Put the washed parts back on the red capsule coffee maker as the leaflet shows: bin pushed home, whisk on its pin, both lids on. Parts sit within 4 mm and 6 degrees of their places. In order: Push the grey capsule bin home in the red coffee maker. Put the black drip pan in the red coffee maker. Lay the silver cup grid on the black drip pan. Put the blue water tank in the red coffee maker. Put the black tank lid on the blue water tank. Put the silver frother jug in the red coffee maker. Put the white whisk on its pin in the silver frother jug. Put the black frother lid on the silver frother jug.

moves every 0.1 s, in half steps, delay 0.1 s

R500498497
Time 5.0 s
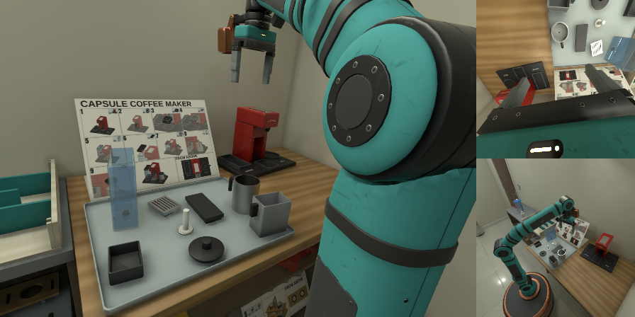C519 R511506422500600500427500431110

E502510
E506536
E512568
E516592
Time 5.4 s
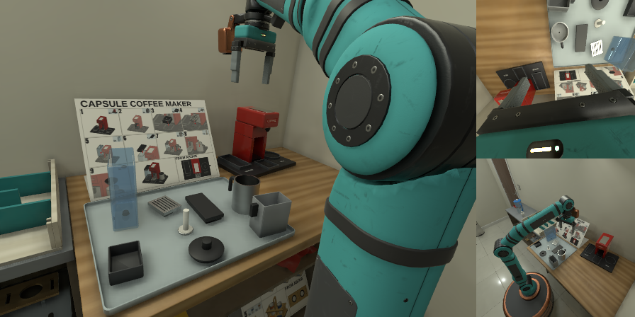C519 R511506422500600500427500431110

E517599
E515584
E509553
hold
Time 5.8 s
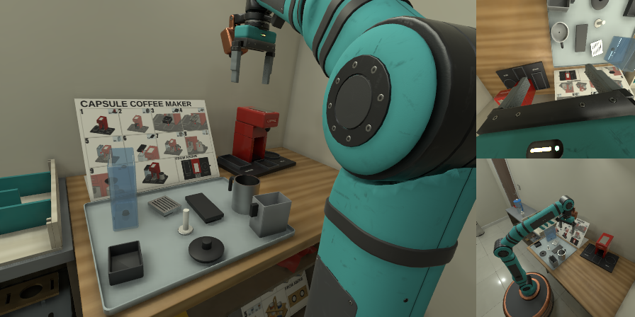C519 R511506422500600500427500431110

hold
hold
hold
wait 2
R497512483504512504500
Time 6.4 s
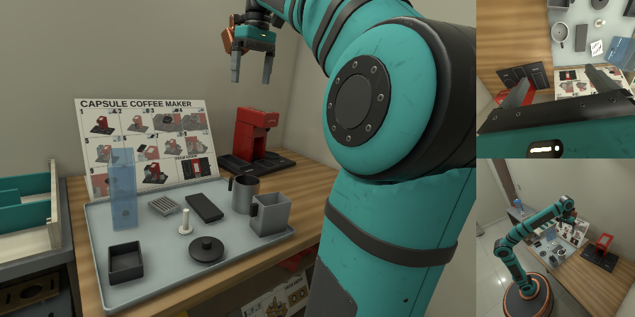C519 R511506422500600500427500431110

R491528469509528505489
R485548448515546511500
R482562435521562513489
R479574427525572514500
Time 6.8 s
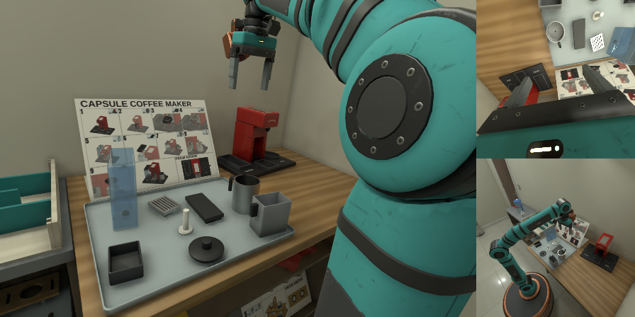C519 R510512417497600505417500444089

R479578424528576512491
R478580421530578508500
R482580421530580504491
R484580422532580504500
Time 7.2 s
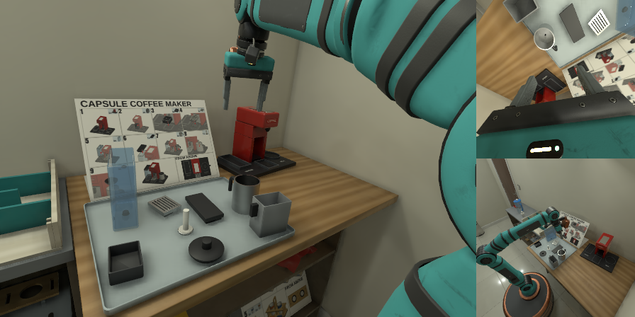C519 R506526404498597523401501487070

R486578422532580500488
R489578422532578496500
R492578420529578493494
R495580419529578490500
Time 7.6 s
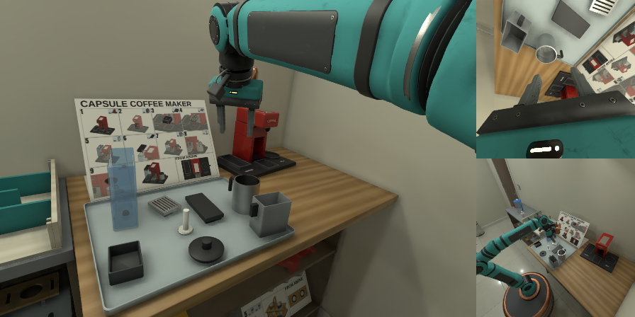C519 R504537394511593536403501526052

R499580418527580487492
R503580418526580484500
R506582420524580481492
R513582423522576479500
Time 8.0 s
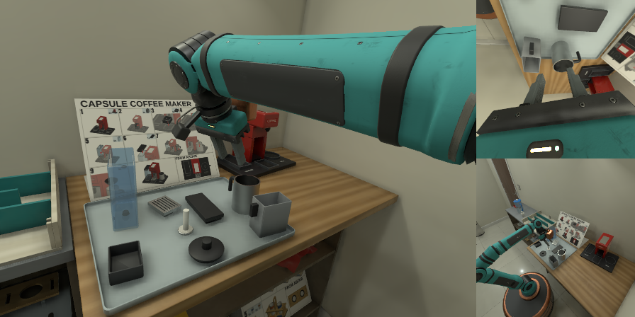C519 R504550381534586539423501564036

R518580429519572479500
R522570450512554484500
R526556474505534489500
R522536490
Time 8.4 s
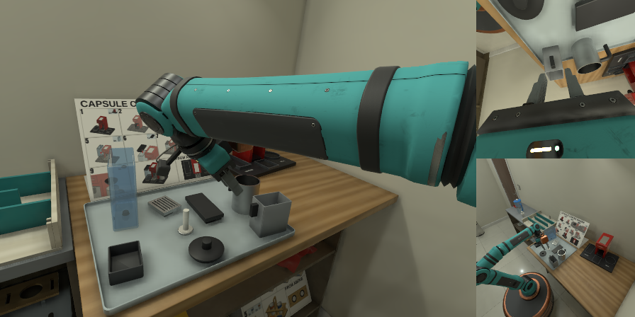C519 R506562371555577532450499587036

hold
hold
hold
R501500498
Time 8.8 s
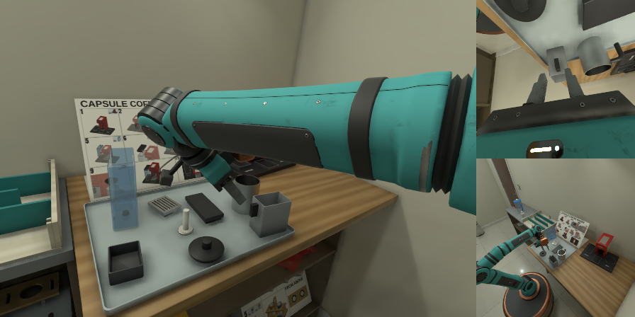C519 R508566371557576529454500589036

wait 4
R501496498
hold
hold
hold
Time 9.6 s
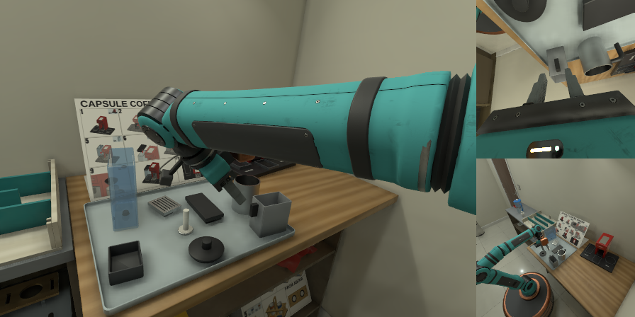C519 R508566371557576529454500589036

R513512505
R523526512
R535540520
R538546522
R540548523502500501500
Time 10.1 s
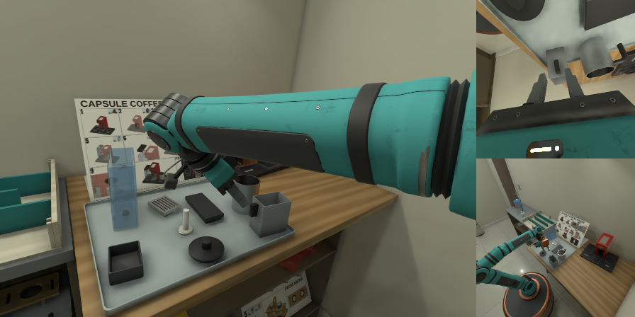C519 R511569372557577529454500589036

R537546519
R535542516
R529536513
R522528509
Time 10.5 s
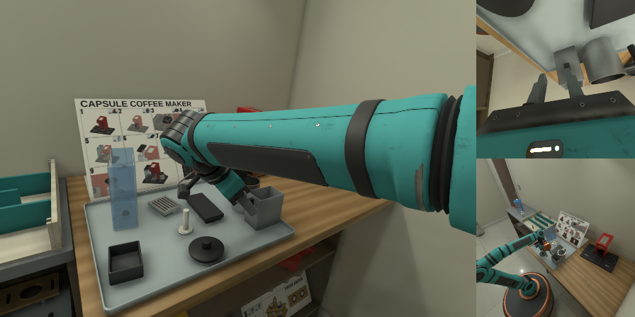C519 R517576375557576530454500589036

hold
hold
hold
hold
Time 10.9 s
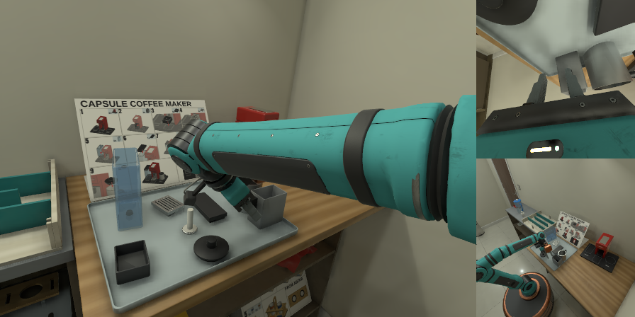C519 R519580377557576530454499589036

hold
R493488496
R484474492
R473460486
R465450484500498500500
R463444490500492500500
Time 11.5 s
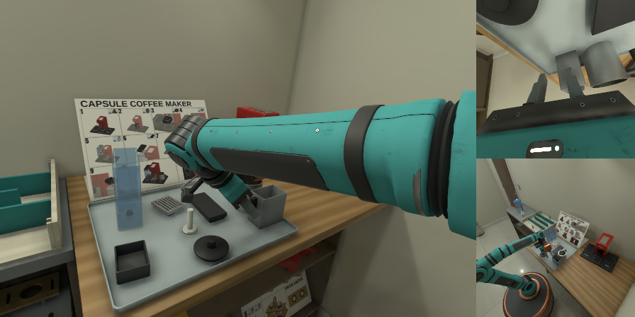C519 R517577376557576530454499589036

R462442499500486500500
R469450511500480500500
R477462517500478500500
R486476515500482500500
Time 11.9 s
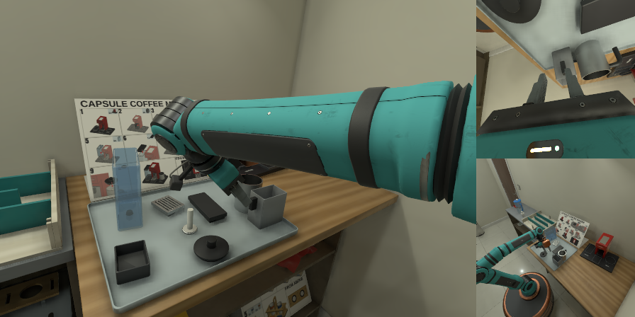C519 R511569375555576533449500586036

hold
hold
hold
hold
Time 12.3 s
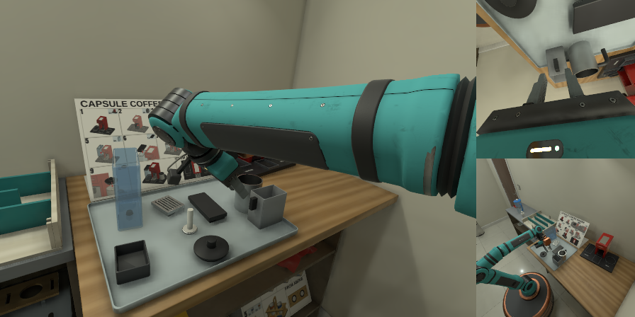C519 R509566377553576537442500582036

R515518510
R529538521500498500500
R541556529
R544560531
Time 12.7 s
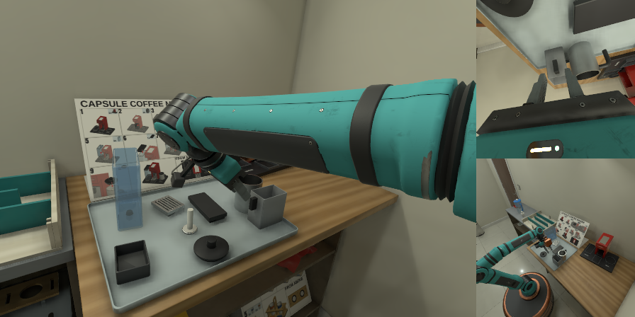C519 R512569379552576538442500581036

R542558527
R537550524
R526534516500500500500
R516518509
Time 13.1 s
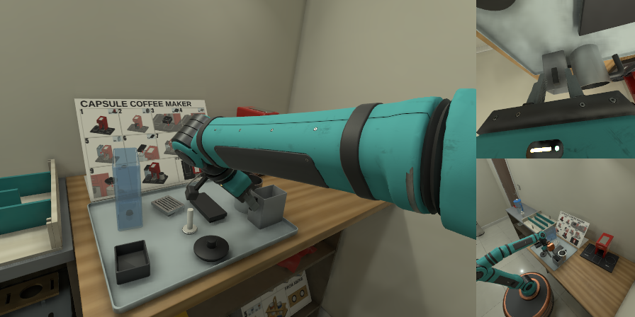C519 R518578384552577538442500581036

hold
hold
hold
hold
R501498498500500500464
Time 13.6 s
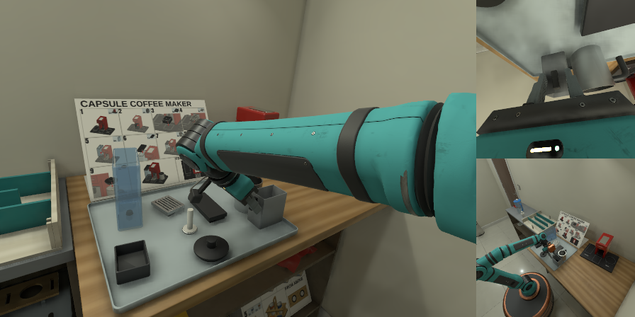C519 R519580385552577537442500581036

hold
hold
hold
hold
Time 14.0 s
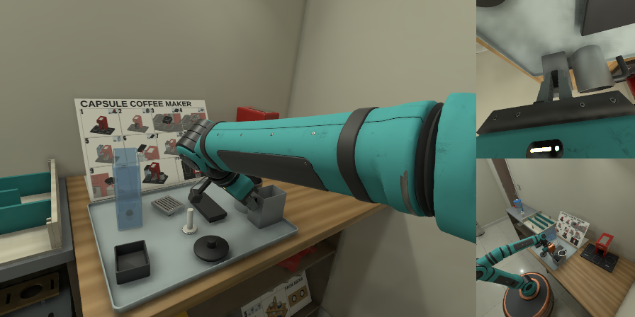C519 R519580385552577537442500581011

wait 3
R501480498
R504460501500498500500
R519446511500490500500
R538444522500480500500
R561454538503466500500
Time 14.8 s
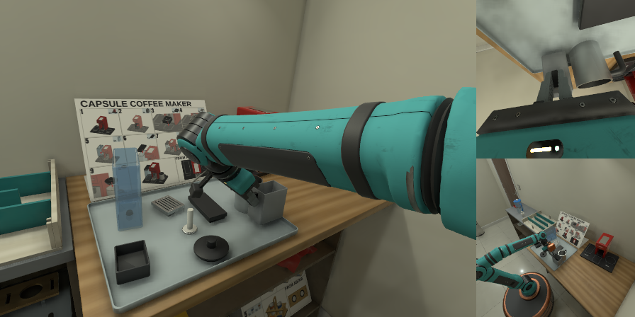C519 R520576385551577538440500580011

R579462549503456500500
R585470560503450500500
R580476570503448500500
R575480578501446499500
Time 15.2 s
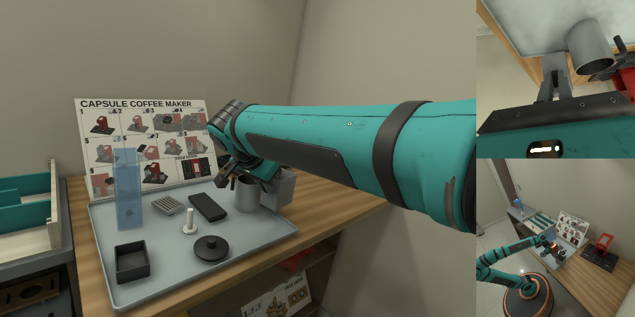C519 R530570393542577547425500566011

R565484591503442498500
R561486603503440498500
R552490615504438500500
R546492622504438500500
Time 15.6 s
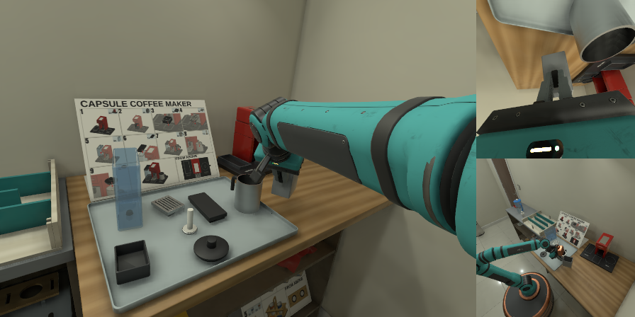C519 R540568406526578557409500541011

R540492628504438501500
R537494631504436499500
R532494635504436499500
R531496638504434500500
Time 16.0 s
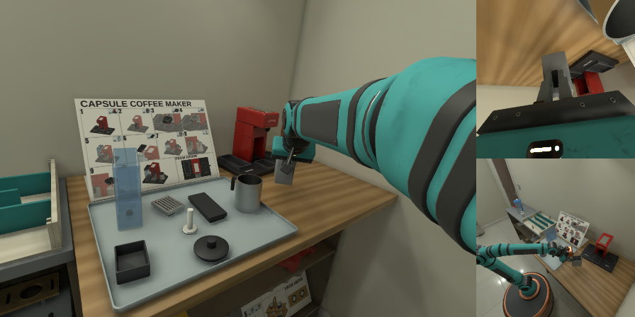C519 R547567428502578563400500503011

R526496638504434500500
R524496639504432500500
R520496638504432501500
R517496636504432501500
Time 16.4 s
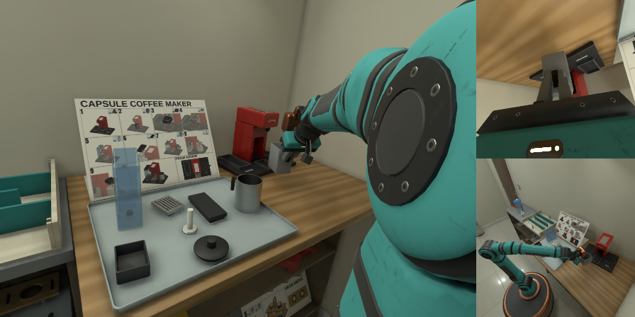C519 R550567447483577561404500472011

R510498627504438501500
R501504613502448501500
R492510592502462501500
R483516571502474501500
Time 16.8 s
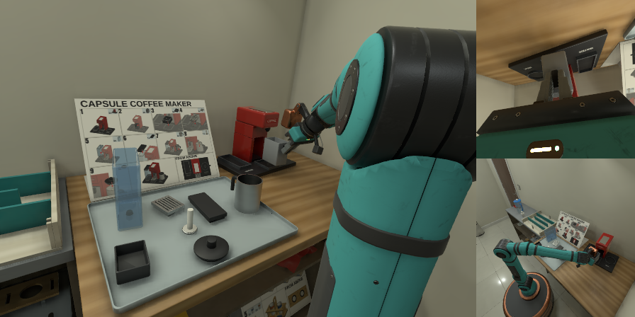C519 R552567468463577552419500441011

R476520555
R473522540
R477518528
hold
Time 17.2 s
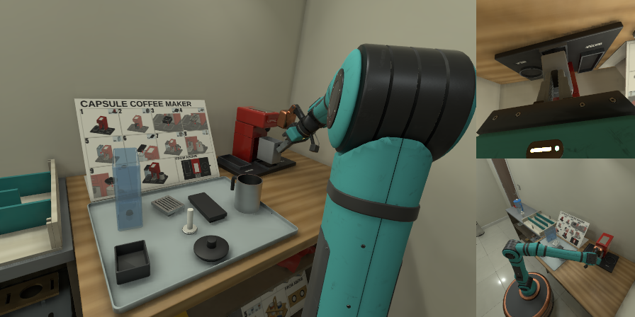C519 R549570479457577548426500433011

hold
R497498500
hold
hold
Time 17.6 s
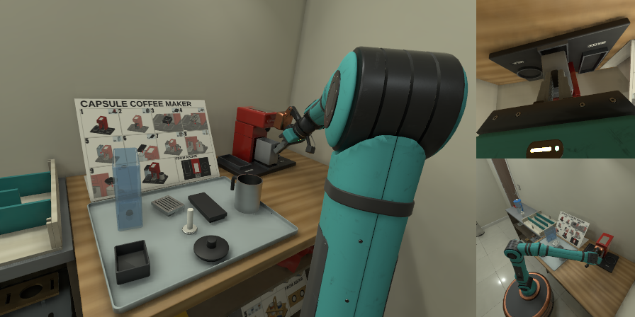C519 R548572481457576548426500432011

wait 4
R500494494
hold
hold
R500496497
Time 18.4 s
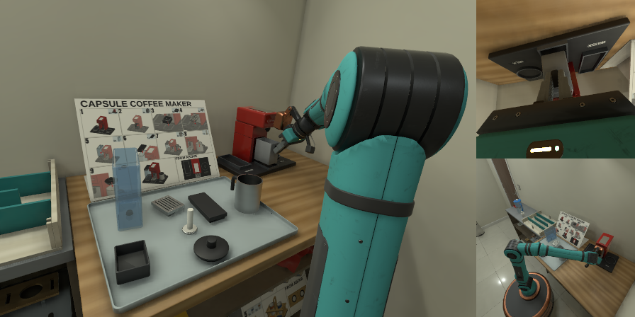C519 R547572480457576548426500432011

hold
hold
R492498503499500501507
R485498511
R478498518
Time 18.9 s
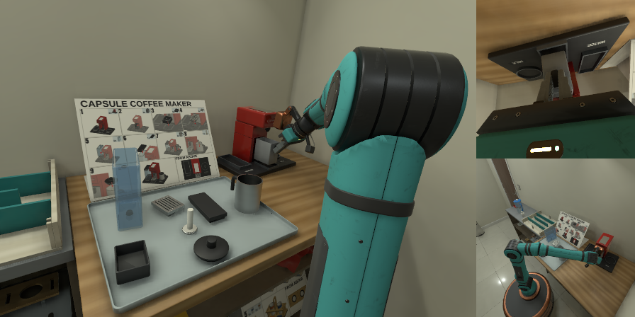C519 R547572481457577547426500432011

R475498521501498501500
R475496521506498505500
R480496519510498509500
R481496518516500515507
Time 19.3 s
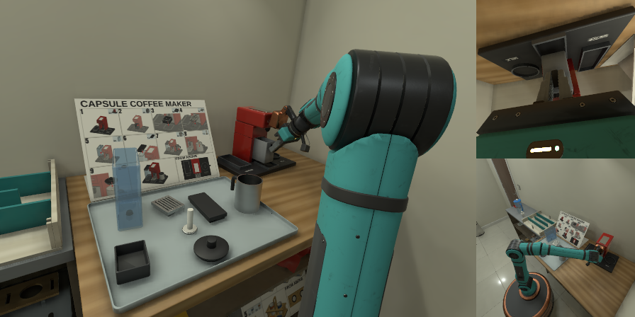C519 R543572484455576548427500432012

R479496519522500520500
R478494521528500523500
R477494522528500526500
R477494522529502527500
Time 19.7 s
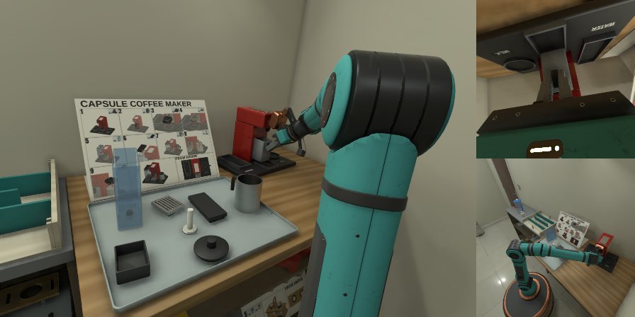C519 R540572488448565555427500432011

R477494522529502527500
R478494523529500527500
R480492522529500527500
R480492522529500527500
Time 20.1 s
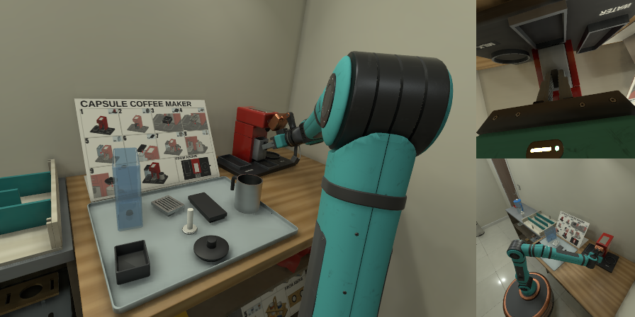C519 R536572492439546565427500432012

R478492521531500526500
R479492519528502523500
R484494518523502522500
R488494513518500516500
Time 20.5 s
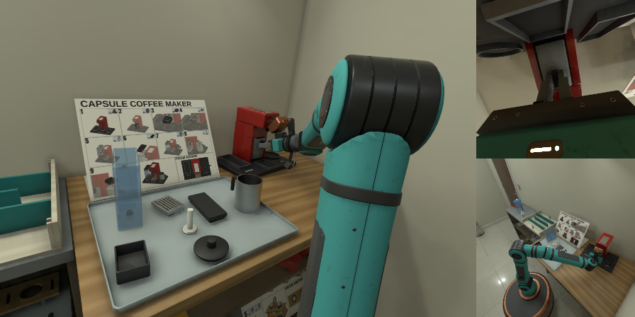C519 R533571496435530570427500432012

R490496507513500512500
R494494503
hold
hold
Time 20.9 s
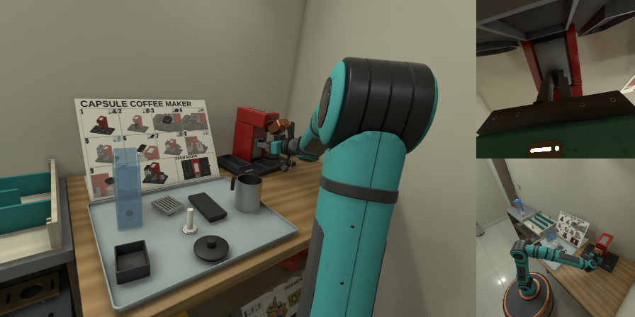C519 R532571497434521572426500432012

hold
hold
R499498499500500500514
R499498499500500500512
hold
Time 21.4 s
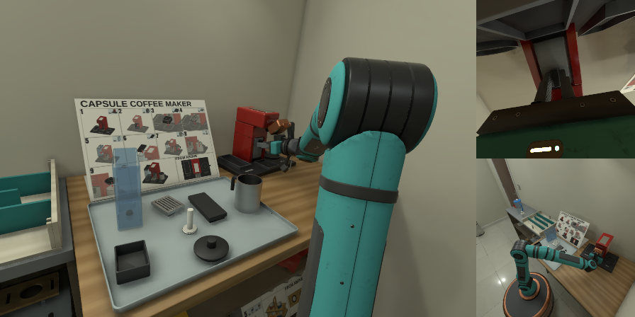C519 R531571497434521572426500432026

hold
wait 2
R513492482
R524488468
R535482450
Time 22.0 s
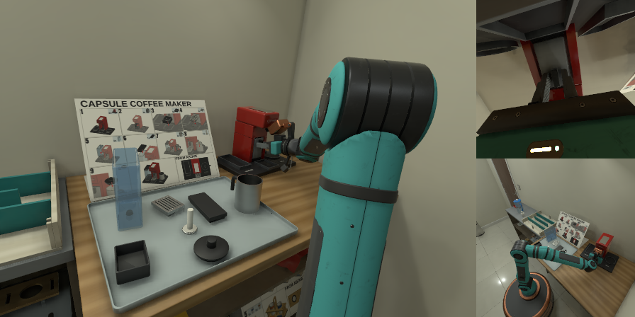C519 R533571496434521572427500432023

R536480438499500499503
R522480420497502497500
R501482401494502495504
R478484382491504492500
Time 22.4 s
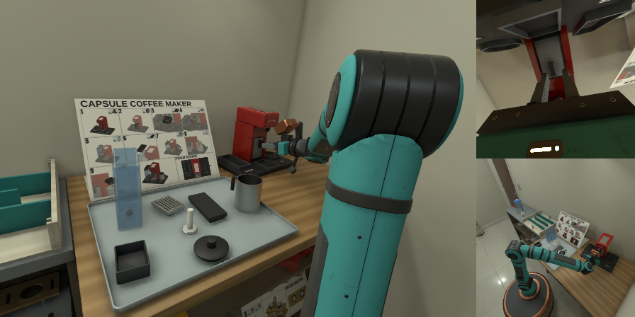C519 R537568485434522572426500433030

R461484370490506491503
R452486362488508489500
R446488359487508488503
R443490358486506488500
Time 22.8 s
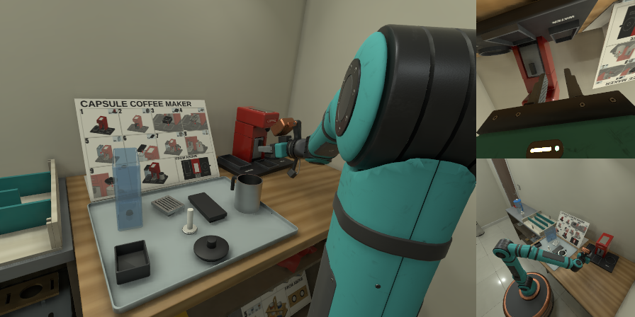C519 R531566467438529573424500435037

R441492359486506488504
R438492358486506489500
R437494359486508489504
R436494359486508489500
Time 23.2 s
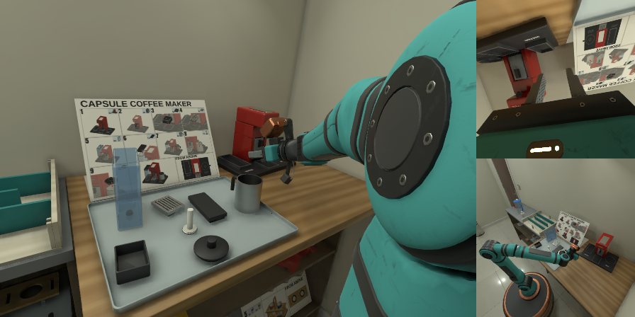C519 R520565442443539573421500438044

R437496360486508489504
R436498359486506489500
R436500361486506489504
R436498360485506489500
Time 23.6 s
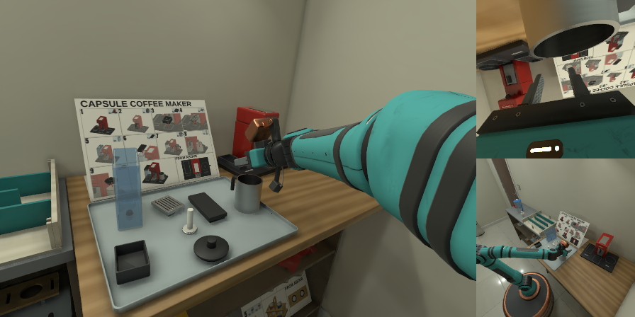C519 R511565423448547572419500441053

R437500361485506490503
R439498364487506491500
R441500370486506493504
R446498379487506494500
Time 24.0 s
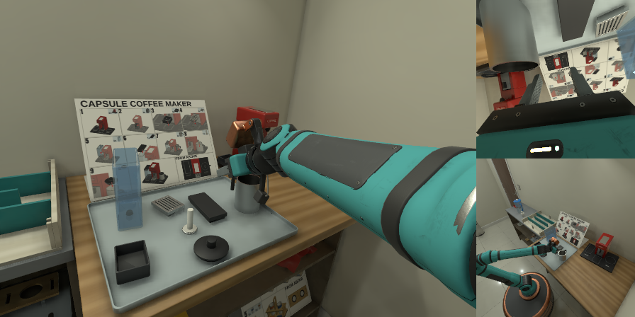C519 R499566399454556569417500445059

R449500389487506494500
R452502397488506492504
R456502405490506494500
R458502412490504494500
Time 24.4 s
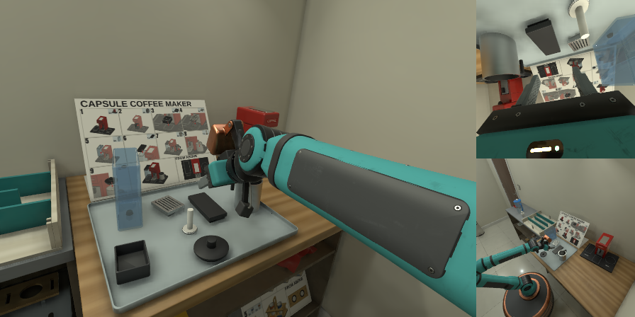C519 R492566384458561567415500447063

R460502417490504496503
R460504420490504497500
R459506420490504497500
R461508421490504494500
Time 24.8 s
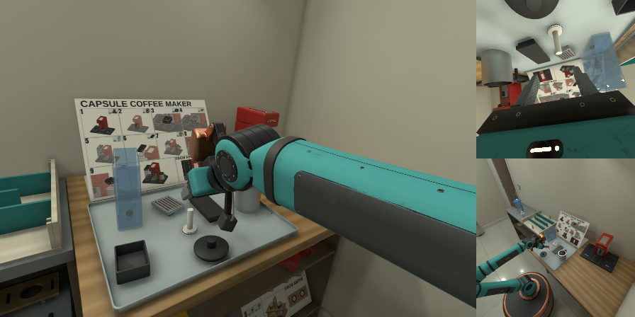C519 R486566370462565565414500449066

R459510423490504494504
R459510423490504494500
R456512423490504497500
R457512421490504497504
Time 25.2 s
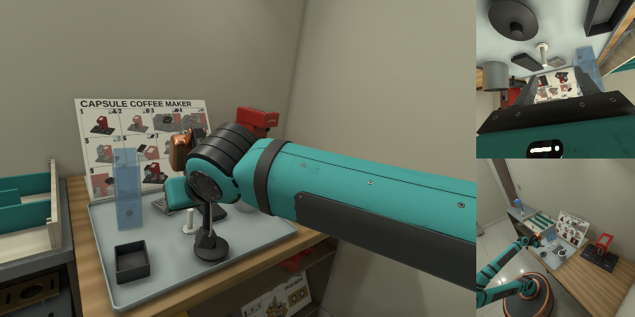C519 R480568358465569563413501452070

R456516419489504496500
R454518416489504494500
R453520414488504493503
R446524409488504493500
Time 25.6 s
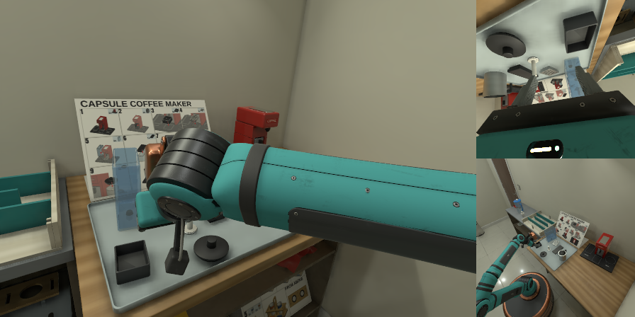C519 R472571344469573560411500454077

R443526401486504493500
R444534416488504494500
R454540448
R469538478493502496500
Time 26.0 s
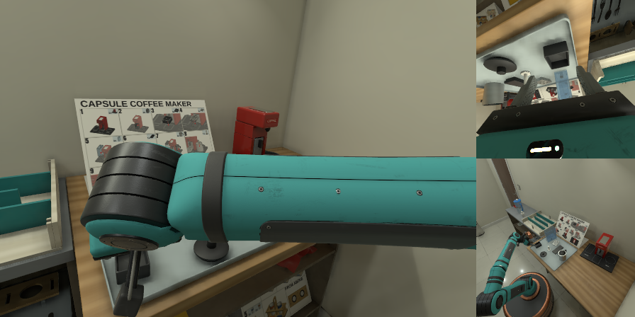C519 R465574332472577557410500456077

R483526494
hold
hold
hold
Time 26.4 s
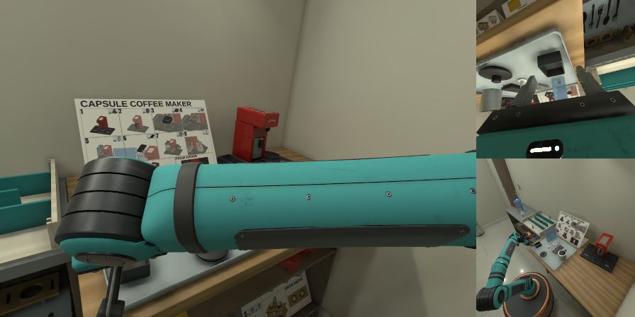C519 R462578330473579556410500456077

hold
hold
hold
R500500500
R500502500
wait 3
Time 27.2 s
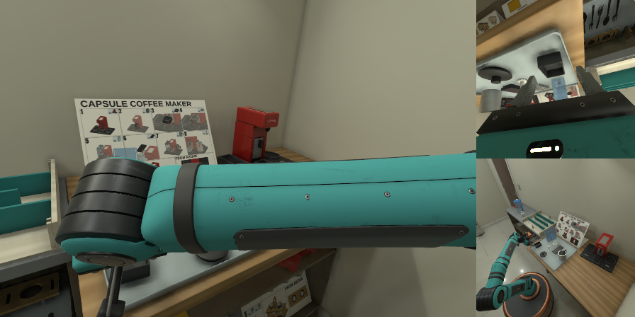C519 R462579331473579555410500456077

R502512510
R504526520500498500500
R503538530
R499542533
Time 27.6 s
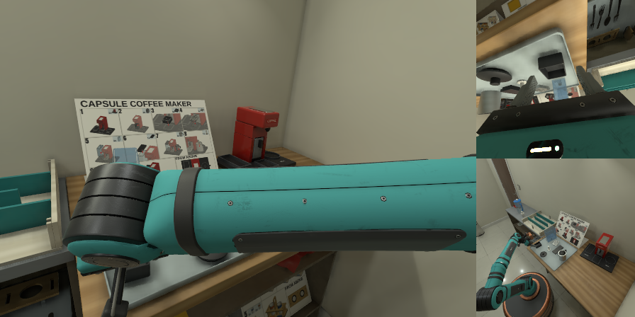C519 R462582333473579555410500456077

R494542530500498500500
R492536525
R492524516
hold
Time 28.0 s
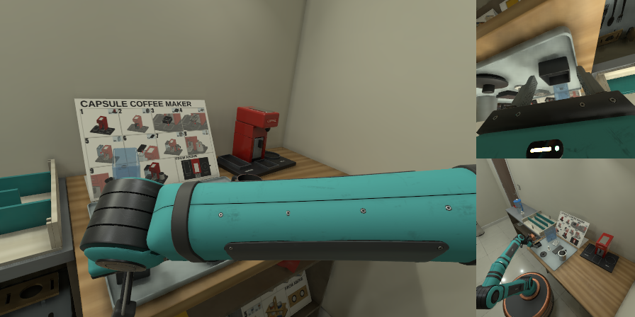C519 R461588337472579555411500455077

hold
hold
hold
R500498500500500500460
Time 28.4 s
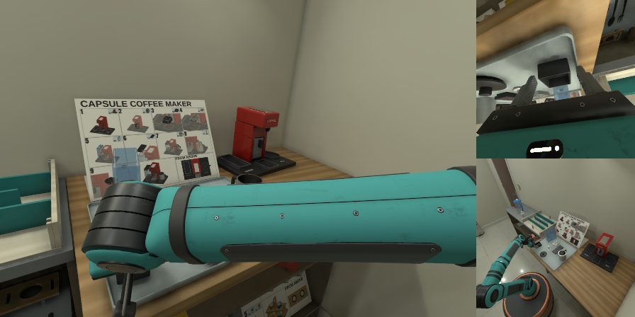C519 R461589338472579555411500455077

R500498500500500500460
R501498498500500500460
R501498498502500501490
R501498498502500501490
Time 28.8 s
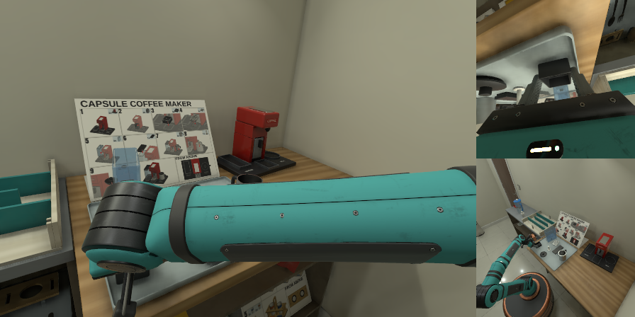C519 R461589338472579555411500455057

R500500500501500498490
hold
hold
R501498498500500500500
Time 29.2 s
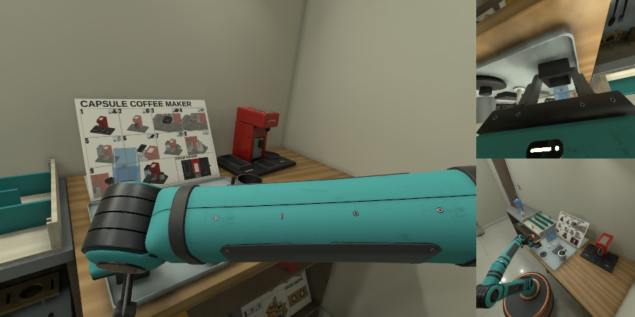C519 R461589338472579555411500455057

hold
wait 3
R500480500
R503460504
R511442519
